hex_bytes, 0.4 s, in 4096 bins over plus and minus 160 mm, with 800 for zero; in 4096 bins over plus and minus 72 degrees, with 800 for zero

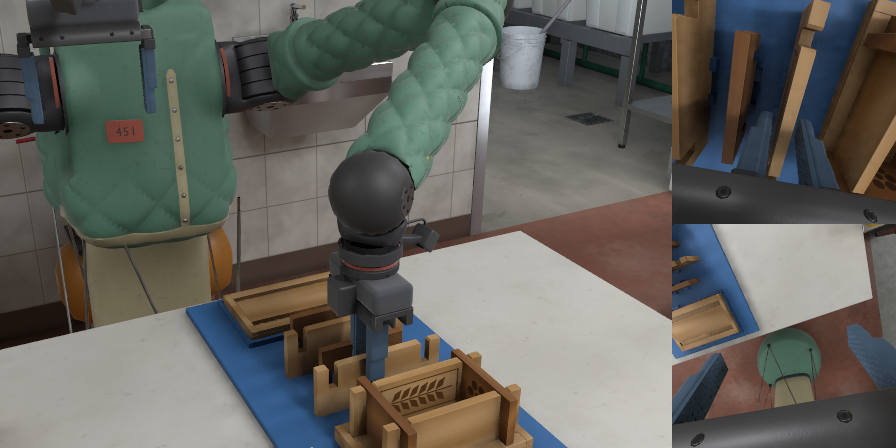R -269 260 909, 0 100 0, -94 0 -34, 110. L 36 535 816, 0 100 0, 45 0 -90, 22. Camera 597, 0 41 91, 100 0 0

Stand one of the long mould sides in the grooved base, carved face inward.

8008008008008008000008018027CA800800800FFF
